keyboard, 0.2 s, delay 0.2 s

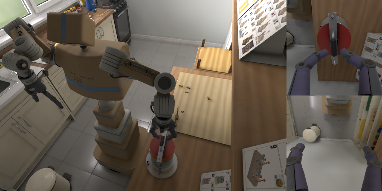R -497 564 493, 0 100 0, 94 0 -33, 126, tips 0 -74 146, 0 74 147. L 41 663 344, 0 100 0, 97 0 -25, 25, tips 0 21 146, 0 -21 146. Base. Camera 957, -5 74 67, 100 7 0

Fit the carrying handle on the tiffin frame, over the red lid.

-
